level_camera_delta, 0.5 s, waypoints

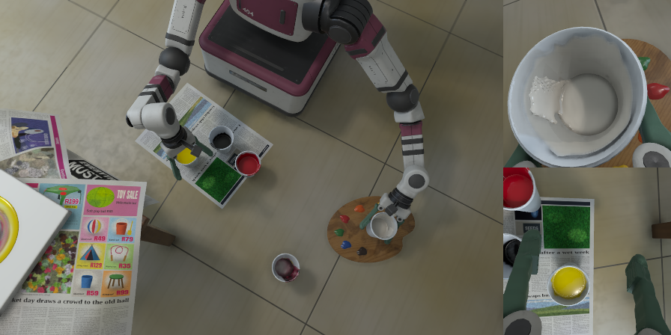R -180 1047 290, 26 91 -33, -78 0 -63, 100. L 382 1174 102, -43 59 -68, -85 0 53, 71. Camera 1245, -1 97 26, 100 1 0

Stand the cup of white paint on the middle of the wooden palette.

R500500500500500500500 L501515500500500500499
